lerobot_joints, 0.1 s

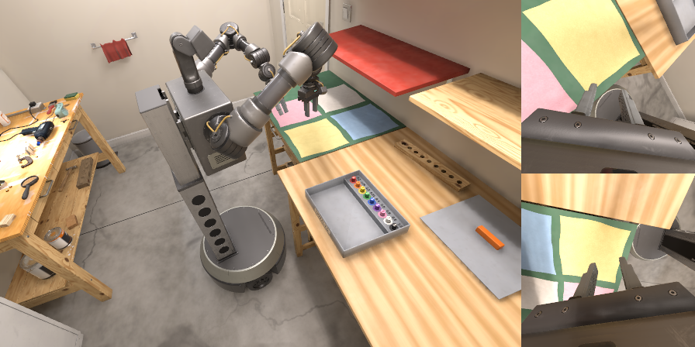R joints 128 11 -119 106 -60 31 -103, 489 -99 212, 0 0 -100, -96 -27 0, 40. L joints 109 39 -116 126 -35 4 -57, 449 99 130, 5 -57 -82, -82 -49 29, 40. Torso joints 664. Base. Camera -57 -968 860, 20 69 -70, 89 -42 -16
{"right_j1.pos": 128.3, "right_j2.pos": 11.2, "right_j3.pos": -118.9, "right_j4.pos": 105.6, "right_j5.pos": -60.1, "right_j6.pos": 31.0, "right_j7.pos": -102.7, "right_grip.pos": 36, "left_j1.pos": 109.4, "left_j2.pos": 38.8, "left_j3.pos": -116.1, "left_j4.pos": 125.7, "left_j5.pos": -35.3, "left_j6.pos": 3.9, "left_j7.pos": -57.4, "left_grip.pos": 37, "t1.pos": 663.7, "forward.pos": 0.0, "left.pos": 0.0, "turn_left.pos": 0.0}

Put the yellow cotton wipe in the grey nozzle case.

{"right_j1.pos": 127.1, "right_j2.pos": 11.5, "right_j3.pos": -118.3, "right_j4.pos": 105.2, "right_j5.pos": -61.1, "right_j6.pos": 30.0, "right_j7.pos": -94.4, "right_grip.pos": 36, "left_j1.pos": 110.4, "left_j2.pos": 36.7, "left_j3.pos": -116.6, "left_j4.pos": 124.3, "left_j5.pos": -36.4, "left_j6.pos": 4.4, "left_j7.pos": -50.5, "left_grip.pos": 37, "t1.pos": 662.0, "forward.pos": 0.1, "left.pos": 0.0, "turn_left.pos": 0.0}
